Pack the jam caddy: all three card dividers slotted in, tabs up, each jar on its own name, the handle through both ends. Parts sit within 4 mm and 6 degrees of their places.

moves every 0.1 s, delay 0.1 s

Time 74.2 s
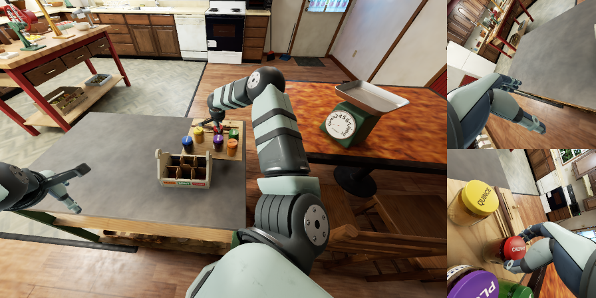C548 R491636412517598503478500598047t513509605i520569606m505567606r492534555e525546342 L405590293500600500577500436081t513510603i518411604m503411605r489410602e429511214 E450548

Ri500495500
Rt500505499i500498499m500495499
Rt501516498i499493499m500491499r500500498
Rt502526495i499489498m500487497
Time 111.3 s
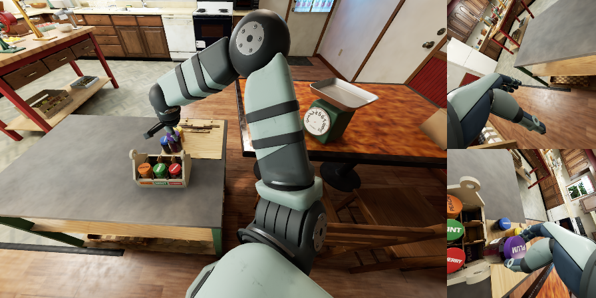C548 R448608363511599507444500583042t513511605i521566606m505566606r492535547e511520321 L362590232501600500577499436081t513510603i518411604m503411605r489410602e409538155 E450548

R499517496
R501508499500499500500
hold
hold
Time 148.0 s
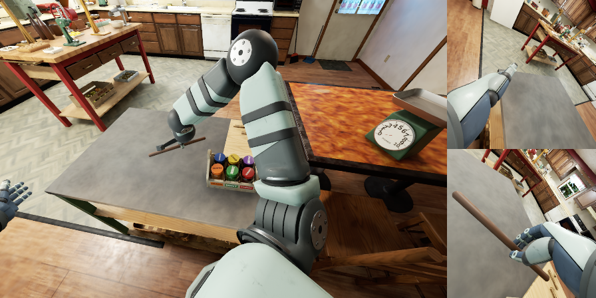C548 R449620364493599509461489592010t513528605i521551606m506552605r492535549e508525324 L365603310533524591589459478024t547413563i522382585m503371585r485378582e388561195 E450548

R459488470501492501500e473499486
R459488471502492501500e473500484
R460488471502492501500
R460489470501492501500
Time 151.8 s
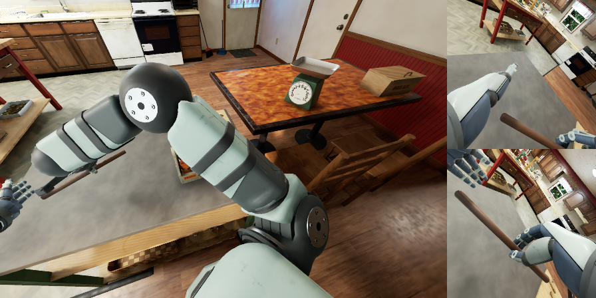C548 R392605324487598512431482570010t514528605i521551606m506551605r492535549e478529299 L365603311533523591589459478024t547413563i522382585m503371585r485378582e386561198 E450548

B508537428
B507534432
B506531438
B506528446
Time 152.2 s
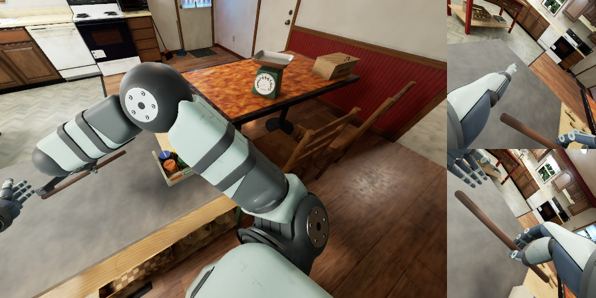C548 R393606324487598512431482570010t514528605i521551606m506551605r492535549e478529299 L365603311533523591589459478024t547413563i522382585m503371585r485378582e387561198 E450548

B505524454
B504519463
B502514472
Rt500506498i499496498 B501509482
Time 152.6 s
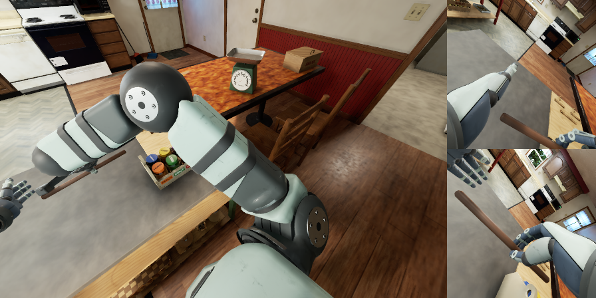C548 R393606324487598512431482570010t514528605i521551606m506551605r492535549e478529299 L365603311533523591589459478024t547413563i522382585m503371585r485378582e388561197 E450548

hold
hold
hold
hold
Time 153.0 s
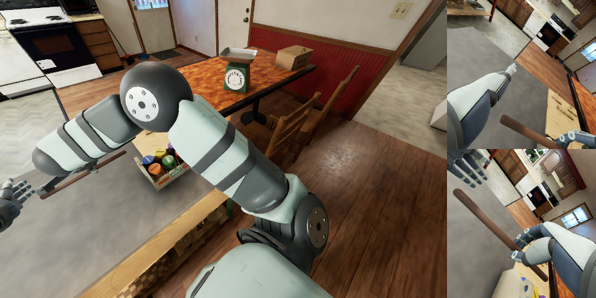C548 R393605324487598512431482570010t513528604i520550605m506551605r492535549e478529299 L365603311533523591589459478024t547413563i522382585m503371585r485378582e389561196 E450548

hold
R501507498 L501505499
R502516497499501501500 L502513499
R503526496498501502500 L502522499
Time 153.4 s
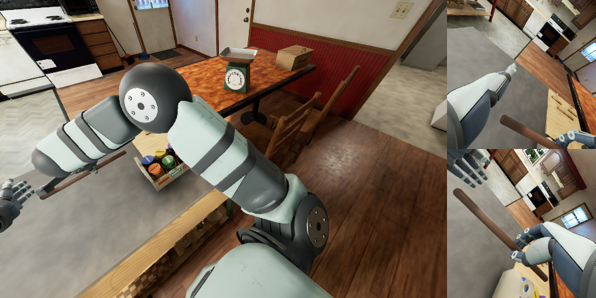C548 R392608324486598511431482571010t513528604i520550605m506551605r492535549e476530300 L365604310533523591589459478024t547413563i522382585m503371585r485378582e388563196 E450548

R503531495498501502500 L502529499
R503527496498501502500 L502532499
R502519498499500501500 L501530498
R502509500 L502522498
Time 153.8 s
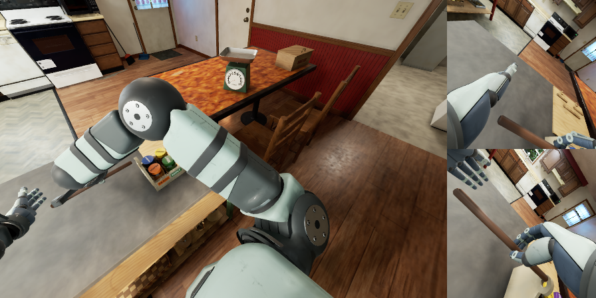C548 R393620322484598509433483572010t513528604i520550605m506551605r492535549e473535301 L365617310533524591589459479024t547413563i522382585m503371585r485378582e388569198 E450548

L502514499
L502506500
hold
hold
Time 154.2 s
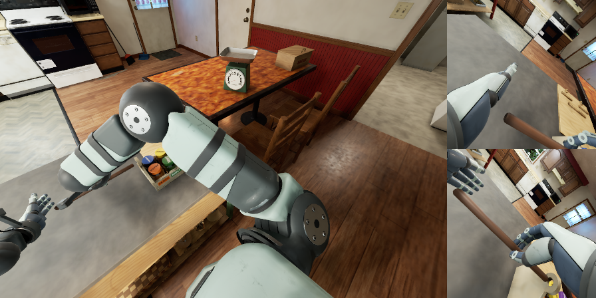C548 R393621322484598509433483572010t513528604i520550605m506551605r492535549e473536301 L365623309533524591589459478024t547413563i522382585m503371585r485378582e387572198 E450548

hold
hold
hold
L502498501
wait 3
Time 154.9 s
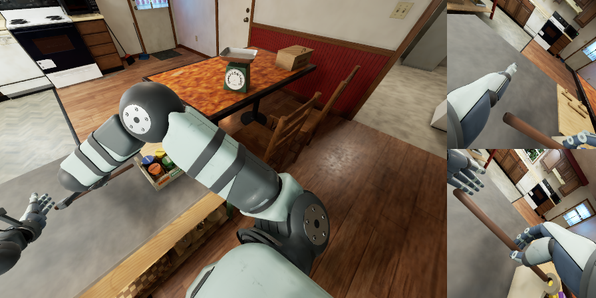C548 R393621322484598509433483572010t513528604i520550605m506551605r492535549e473536301 L365623310533524591589459478024t547413563i522382585m503371585r485378582e387571199 E450548

R503500502501500499500 L505500503
R505502505501501499500 L509500507
R506502506501501499500 L512500509
R506501506 L512500510
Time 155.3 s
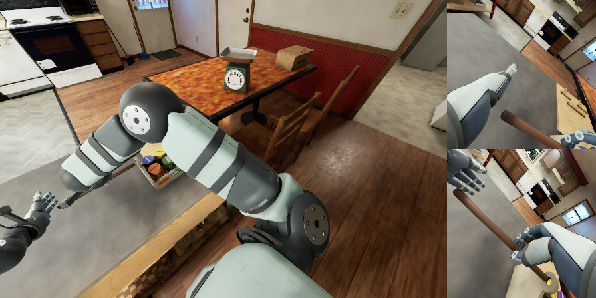C548 R394622324486598510433483572010t513528604i520550605m506551605r492535549e473536302 L368623312533524591589459478024t547413563i522382585m503371585r485378582e388571201 E450548

R505499505 L511501510501500500500
R505499504 L511501509
R505499504 L511500508
R505499504 L510500508
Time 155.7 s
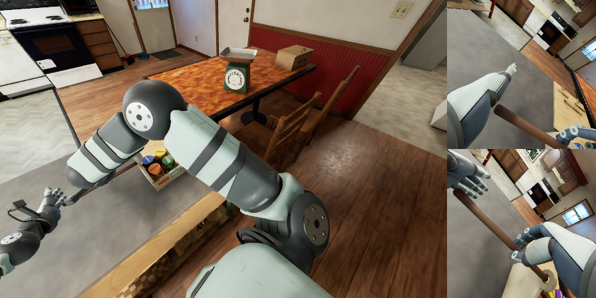C548 R396622326486598510433483572010t513528604i520550605m506551605r492535549e474536303 L372624316533523592589459478024t547413563i522382585m503371585r485378582e388572204 E450548

L508500507500499500500
R503500501 L506499505
L506499504
L505499504
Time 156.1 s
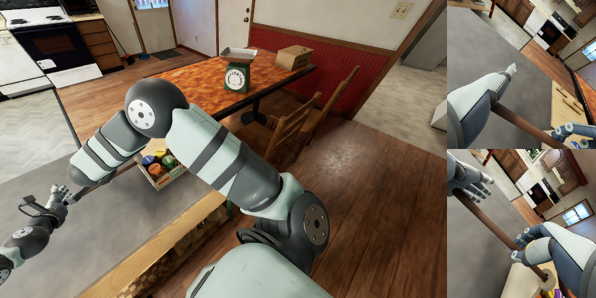C548 R396622326486598510433483572010t514528604i520550605m506551605r492535549e475535303 L375624319532523592589459479024t547413563i522382585m503371585r485378582e389572207 E450548

L504499502
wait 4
L502499501
L503500501
hold
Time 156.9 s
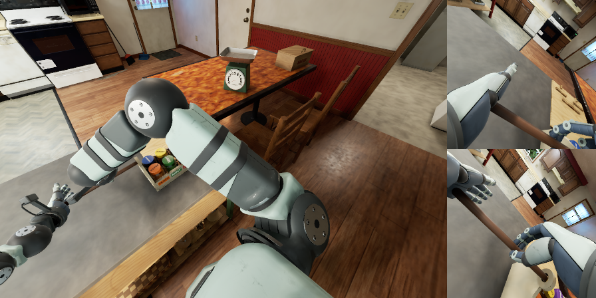C548 R396622326486598510433483572010t514528604i520550605m506551605r492535549e475535304 L375624319532523592589459479024t547413563i522382585m503371585r485378582e389572207 E450548

hold
L502499501
hold
Rt499504499i500498500
Rt500501500i500499500m500499500
Rt500499500i500501500m500501500
hold
Rt500499500i500501500m500501500
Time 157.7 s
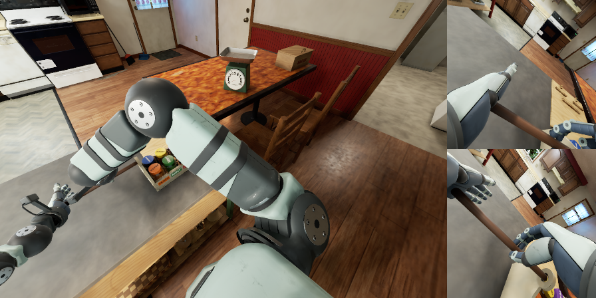C548 R397622326486598510433483572013t514526605i521552605m506552605r492535549e475535304 L375624319533523592589459479024t547413563i522382585m503371585r485378582e389572207 E450548

Rt500499500i500501500m500502500
R501499499t500497500i500503500m500503500
Rt500494500i500506500m500506500r500499502
Rt499494500i500506500r500499504
Rr500499505
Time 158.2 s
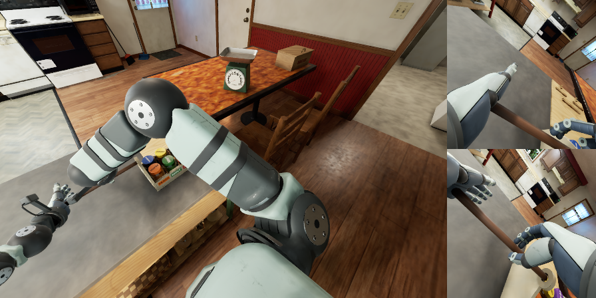C548 R396622326486598510433483572023t514522605i521557605m506557605r492534551e474535303 L375624319533523592589459479024t547413563i522382585m503371585r485378582e389572207 E450548

Ri499502500
Rr500500502
Rr500500501
Rr500500501
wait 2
R502498500
R502490500
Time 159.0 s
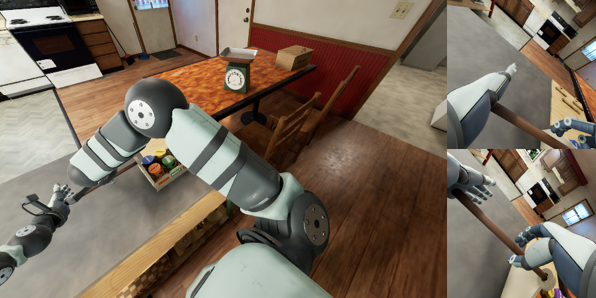C548 R396622326486598510433483572026t513520605i520559605m506559605r492534555e475535303 L375624319533523592589459479024t547413563i522382585m503371585r485378582e389572207 E450548

R502480501t500499500i500502500m500502500
R502468501497502503500t500495500i500505500m500505500
R504460502493505507500t500492500i500508500m500508500
R512465508490507509500t500489500i500511500m500510500
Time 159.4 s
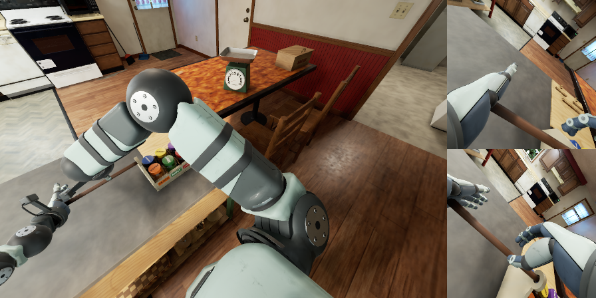C548 R396612326483598508435483574031t513517605i520561605m506562605r492534555e481528304 L375624319533523592589459479024t547413563i522382585m503371585r485378582e389572207 E450548

R521476516489507511500t500488500i500511500m500511500
R530488525488507512500t500490500i500509500m500509500
R536497530488508511500i500506500
R539501531488508511500
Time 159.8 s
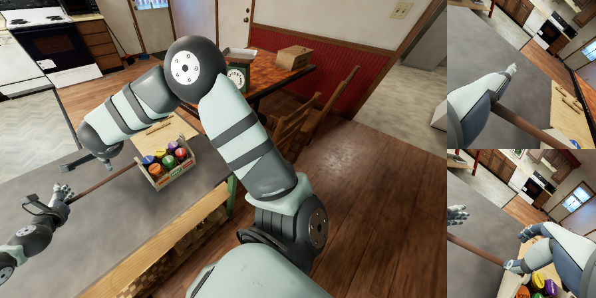C548 R406603334467594494447487583056t513505605i520574605m506574605r492534555e497524317 L375624319533523592589459479024t547413563i522382585m503371585r485378582e389572207 E450548

R539501531488508512500
R539501531488508511500e550514536
R539501531488507511500e552519532
R538501530488507512500
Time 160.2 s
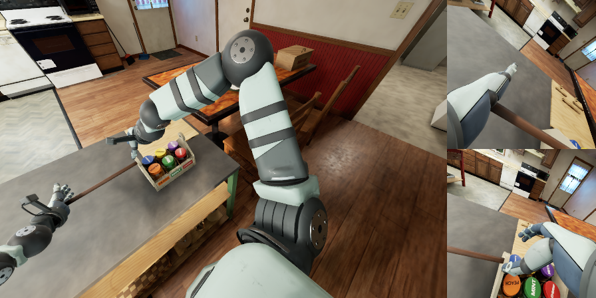C548 R421603347450585483459495591060t513503605i520576605m506575605r492534555e520529332 L375624319533523592589459479024t547413563i522382585m503371585r485378582e388573207 E450548

R538501530488508512500
R538501530488508511500 L502499501500500500500
R538502530488508511500
R537502530488508511500
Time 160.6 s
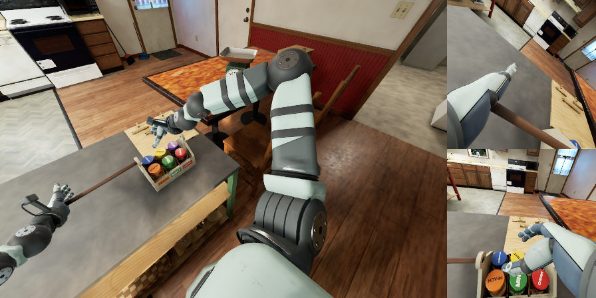C548 R437603361434571475470505595060t513503605i520576605m506575605r492534555e543540339 L375624319533523592589459478024t547413563i522382585m503371585r485378582e388572207 E450548

R535504528488508511500
R531509524488508512500
R527515520488508512500
R521522516488508511500
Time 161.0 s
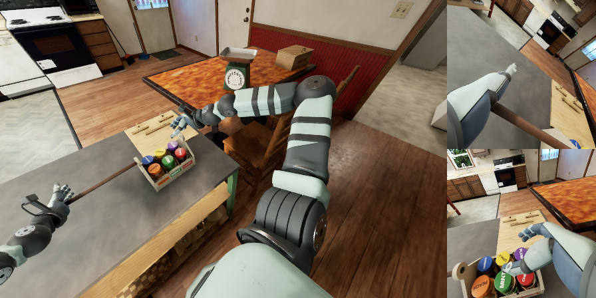C548 R451606373420553473480519596060t513503605i520576605m506575605r492534555e560556339 L375624319533523592589459478024t547413563i522382585m503371585r485378582e388572207 E450548

R516528512488508511500
R510536507489508511500
R506538503490507510500
R504532500491506508500
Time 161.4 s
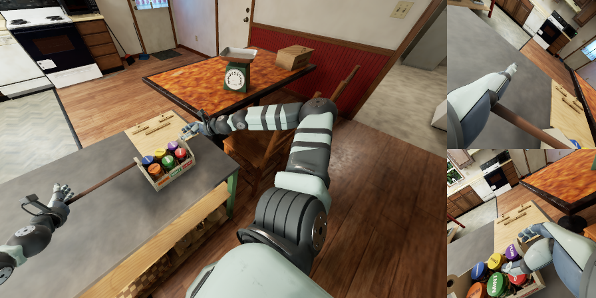C548 R457619378409534475487533594060t513503605i520576605m506575605r492534555e562566340 L375624319533523592589459478024t547413563i522382585m503371585r485378582e388572207 E450548

R502522499494504506500
R501510498
R501502498499501501500
hold
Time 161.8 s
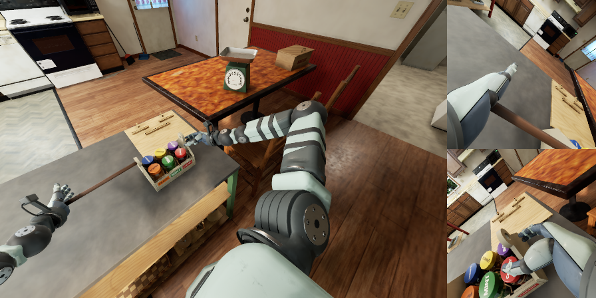C548 R457627378406526477489539591060t513503605i520576605m506575605r492534555e560568342 L375624319533523592589459478024t547413563i522382585m503371585r485378582e388572207 E450548

hold
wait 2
R500499499
hold
R500499499
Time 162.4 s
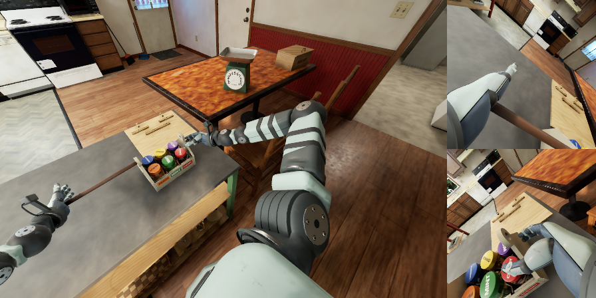C548 R457627378406526478489539591060t513503605i520576605m506575605r492534555e560568342 L375624319533523592589459478024t547413563i522382585m503371585r485378582e388572207 E450548

hold
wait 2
R499497497501500500500
R497496494
R495496493
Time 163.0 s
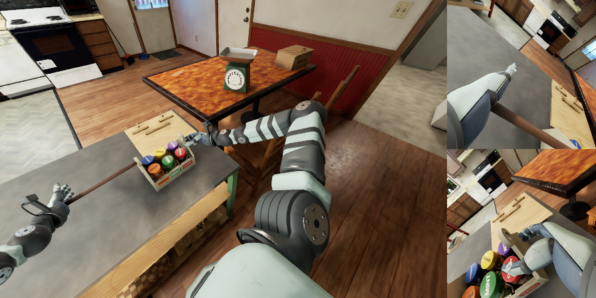C548 R456627377406526478489539592060t513503605i520576605m506575605r492534555e559568342 L375624319533523592589459478024t547413563i522382585m503371585r485378582e388572207 E450548

R495496493501501500500
R496496493
R497497494
R497497494i500499500 L504499502
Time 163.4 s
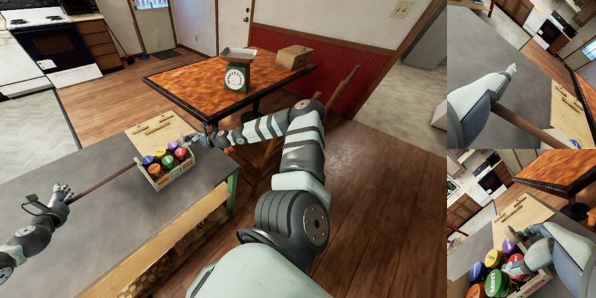C548 R454626375406526480491538592062t513503605i520577605m505577605r492534555e558567342 L375624319533523592589459478024t547413563i522382585m503371585r485378582e388572207 E450548

R496497494m500498501 L506499504
R495498494i500497500m500496501 L507499505
R495498494 L508498506
R494498493i501495501m500494501 L509499507
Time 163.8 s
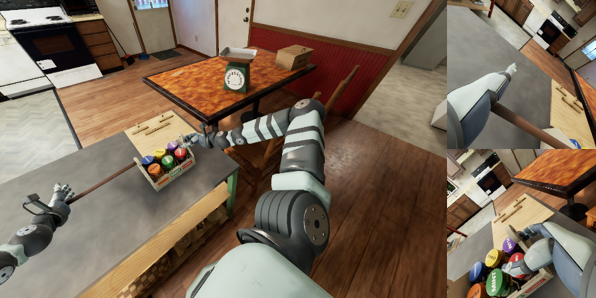C548 R454626374406527481492537592064t513503605i520578605m506580605r492534555e558567342 L375624320533523592589460478024t547413563i522382585m503371585r485378582e388572208 E450548

R494498493m499493501 L508499507
R494498493i500494501m499492501 L507499505
Rm499491501
Ri500493501m499490501
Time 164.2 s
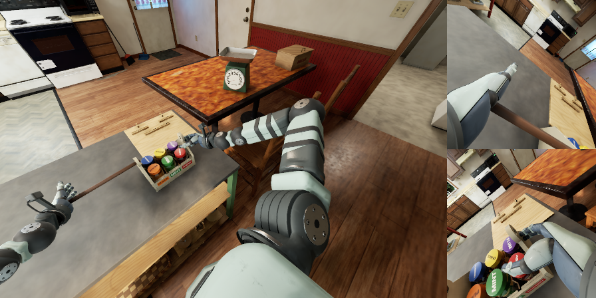C548 R454626374406527482493537593064t513503605i520578605m505580605r492534555e558567342 L376624321533523591589460478024t547413563i522382585m503371585r485378582e388572209 E450548

hold
Ri500492501m500489501 L504498503
R495498493i500492500 L506498506
R496498493m499488501 L509498509
Rm499488500 L514498512
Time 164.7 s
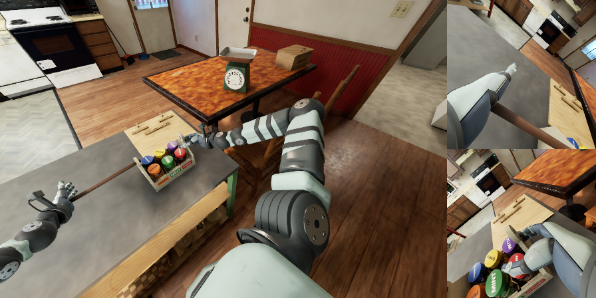C548 R454626374405527482493537593062t513503605i520577605m506578605r492534555e558567342 L377624322533523591589460478024t547413563i522382585m503371585r485378582e388572210 E450548

Ri500492500m499488500 L518498515
Rm499488500 L521498518e505506518
Rm499487500 L522498518e505507519
Ri501493500 L521498518e507503520
